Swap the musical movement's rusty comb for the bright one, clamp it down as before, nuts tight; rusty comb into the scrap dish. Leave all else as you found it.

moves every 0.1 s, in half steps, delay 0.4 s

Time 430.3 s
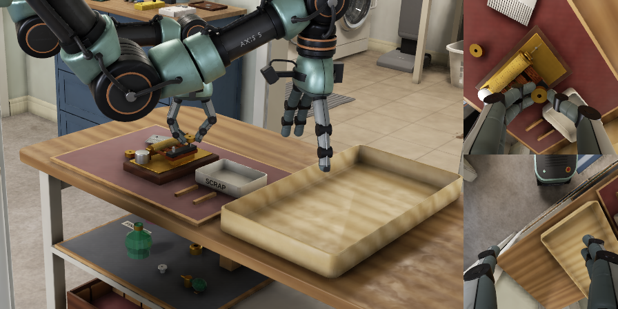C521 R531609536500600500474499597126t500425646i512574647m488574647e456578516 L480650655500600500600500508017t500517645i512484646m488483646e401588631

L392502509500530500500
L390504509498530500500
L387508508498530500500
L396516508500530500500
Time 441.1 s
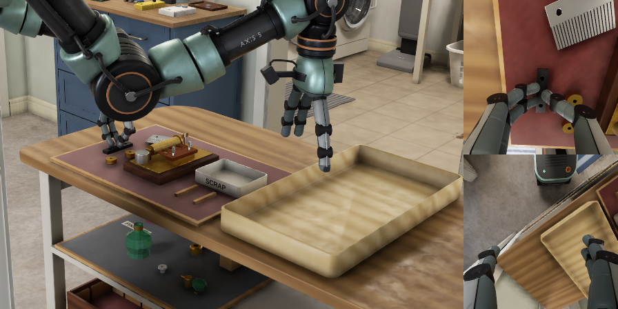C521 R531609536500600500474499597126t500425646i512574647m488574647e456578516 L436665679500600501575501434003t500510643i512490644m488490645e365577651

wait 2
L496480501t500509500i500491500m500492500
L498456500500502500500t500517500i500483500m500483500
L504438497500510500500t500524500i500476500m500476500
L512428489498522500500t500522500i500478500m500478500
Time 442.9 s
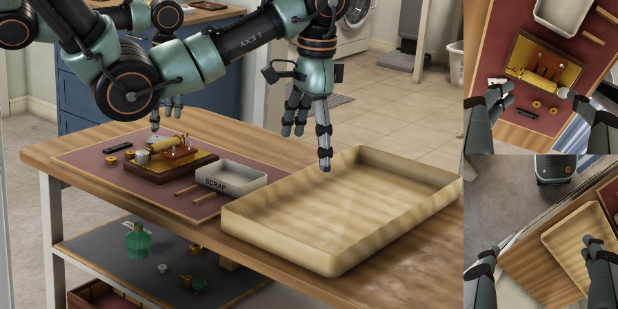C521 R531609536500600500474499597126t500425646i512574647m488574647e456578516 L469643655499600500452500412084t500551646i512450647m488451647e391588633

hold
hold
hold
L497516505500500498500
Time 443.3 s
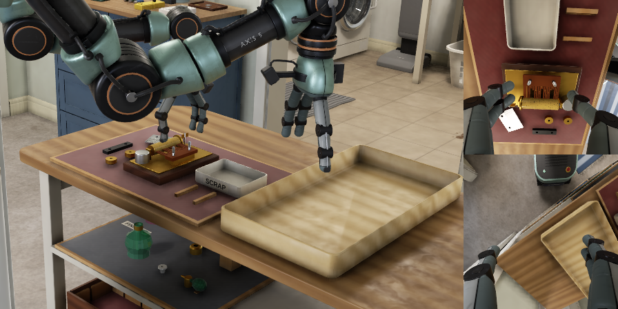C521 R531609536500600500474499597126t500425646i512574647m488574647e456578516 L474647651499600500433500426084t500551646i512450647m488451647e395589630

L497532505
L495536505
L496532503
L496524503
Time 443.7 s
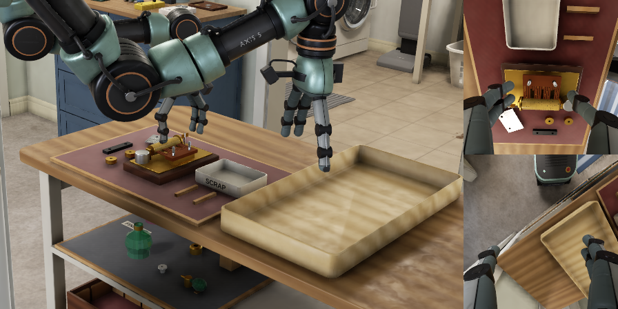C521 R531609536500600500474499597126t500425646i512574647m488574647e456578516 L474648651499600500433500426084t500551646i512450647m488451647e395589630

L496518501
L496510503
hold
hold
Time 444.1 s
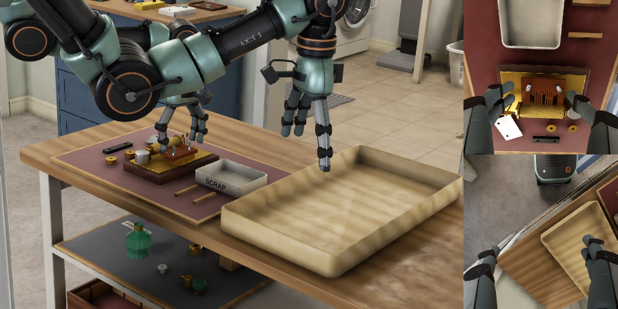C521 R531609536500600500474500597126t500425646i512574647m488574647e456578516 L474654652500600500433500426084t500551646i512450647m488451647e396589629

hold
Lt500493500i500505500m500504500
hold
Lm500504500
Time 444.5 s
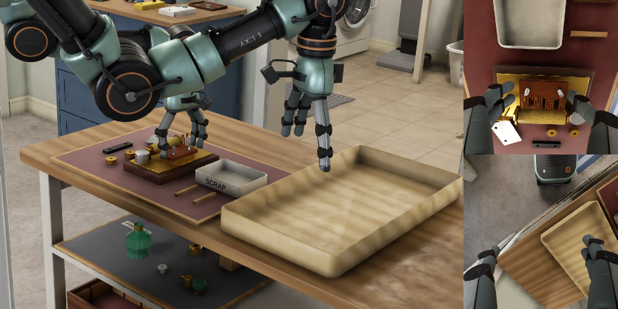C521 R531609536500600500474499597126t500425646i512574647m488574647e456578516 L475657652500600500433500426084t500551646i512450647m488451647e396590628

Lt500502500i500505500m500504500
Li500505500m500504500
Li500505500m500505500
Lt500501500i500505500m500505500
L496502501i500505500m500505500
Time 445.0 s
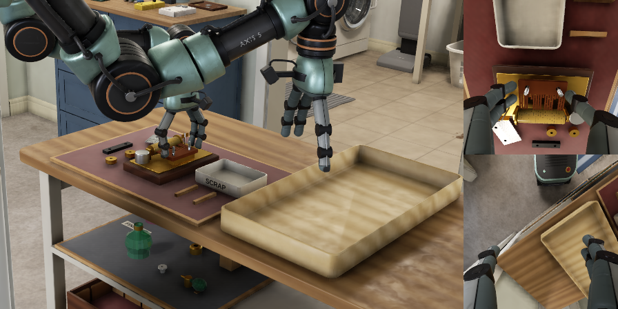C521 R531609536500600500474499597126t500425646i512574647m488574647e456578516 L474657652500600500433500426076t500547646i512455647m488454647e396590628

Li500499500m500505500
Li500499500m500505500
Lt500493500i500504500m500503500
Lt500491499i500506499m500504499
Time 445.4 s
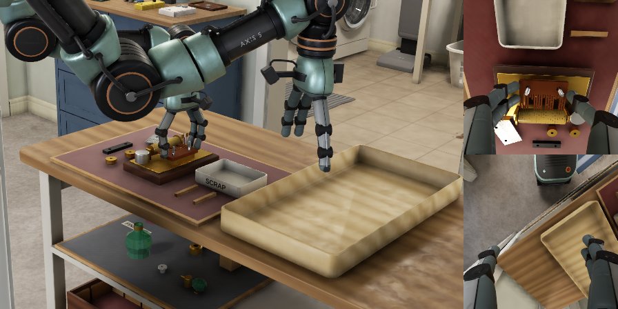C521 R531609536500600500474499597126t500425646i512574647m488574647e456578516 L475656652500600500433500426073t500550646i512460647m488460647e396590628

hold
L496502503t500493500i500505499m500505499
L496502503t500493500i500506500m500506500
Lt500493500i500507500m500507500
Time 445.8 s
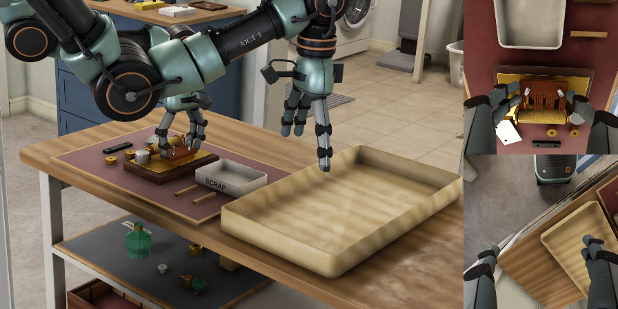C521 R531609536500600500474499597126t500425646i512574647m488574647e456578516 L475656652500600500433500426071t500549646i512460647m488461647e396590628

Lt500493500i500508500m500508500
Lt500492499i500508499m500507499
Lt500491499i500508499m500508499
L494502501t500490499i500509499
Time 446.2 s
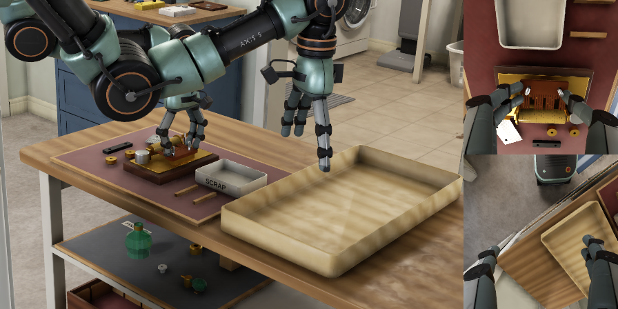C521 R531609536500600500474499597126t500425646i512574647m488574647e456578516 L475656652500600500433500426059t500541645i512465646m488466646e396590628

L494496501t500489499m500509499
L494488501t500488498i500510498m500510498
L494478503
L496470503t500486498i500512498m500512498
L496468501
L498468500t500484497i500513497m500513497
L496470503
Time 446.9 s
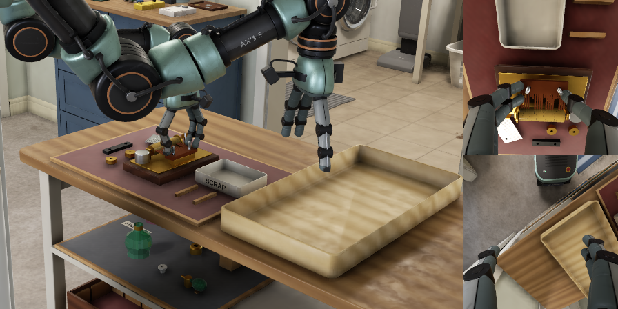C521 R531609536500600500474500597126t500425646i512574647m488574647e456578516 L475655652500600500433500426058t500541645i512465647m488466647e396590628

L504472499500512500500t500482497i500515497m500514497
L516474489500532500500
L532480475500556500500t500480497i500516497m500516497
L546492465498580500500
